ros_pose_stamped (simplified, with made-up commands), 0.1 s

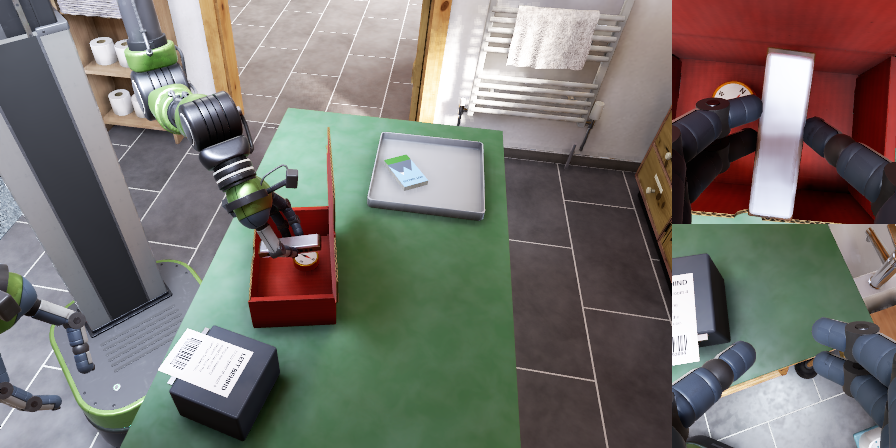R 666 -149 195, 57 22 -79, 42 -90 5, 34, tips 0 -26 145, 12 25 147, -12 25 147. L 582 221 116, 25 41 -88, 82 -57 -3, 23, tips 0 19 144, 12 -21 146, -12 -22 146. Base. Camera 1093 -84 737, -56 44 -70, 62 79 0
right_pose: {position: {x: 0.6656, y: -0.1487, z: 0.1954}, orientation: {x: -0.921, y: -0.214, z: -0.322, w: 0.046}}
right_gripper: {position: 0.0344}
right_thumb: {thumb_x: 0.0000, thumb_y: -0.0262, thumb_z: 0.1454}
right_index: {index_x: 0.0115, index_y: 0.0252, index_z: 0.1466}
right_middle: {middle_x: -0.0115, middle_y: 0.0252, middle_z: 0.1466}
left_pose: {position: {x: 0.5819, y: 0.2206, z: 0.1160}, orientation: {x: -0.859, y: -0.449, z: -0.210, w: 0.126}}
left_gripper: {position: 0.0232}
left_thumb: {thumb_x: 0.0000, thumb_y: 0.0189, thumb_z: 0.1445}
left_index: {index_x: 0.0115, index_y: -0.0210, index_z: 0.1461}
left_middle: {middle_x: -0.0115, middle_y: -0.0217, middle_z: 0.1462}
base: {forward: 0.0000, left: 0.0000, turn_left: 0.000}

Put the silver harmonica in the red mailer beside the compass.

right_pose: {position: {x: 0.6653, y: -0.1487, z: 0.1957}, orientation: {x: -0.921, y: -0.214, z: -0.322, w: 0.047}}
right_gripper: {position: 0.0346}
right_thumb: {thumb_x: 0.0000, thumb_y: -0.0265, thumb_z: 0.1454}
right_index: {index_x: 0.0115, index_y: 0.0253, index_z: 0.1470}
right_middle: {middle_x: -0.0115, middle_y: 0.0253, middle_z: 0.1470}
left_pose: {position: {x: 0.5897, y: 0.2173, z: 0.1147}, orientation: {x: -0.858, y: -0.451, z: -0.212, w: 0.125}}
left_gripper: {position: 0.0084}
left_thumb: {thumb_x: 0.0000, thumb_y: 0.0050, thumb_z: 0.1394}
left_index: {index_x: 0.0115, index_y: -0.0072, index_z: 0.1413}
left_middle: {middle_x: -0.0115, middle_y: -0.0110, middle_z: 0.1429}
base: {forward: -0.0002, left: 0.0001, turn_left: 0.000}
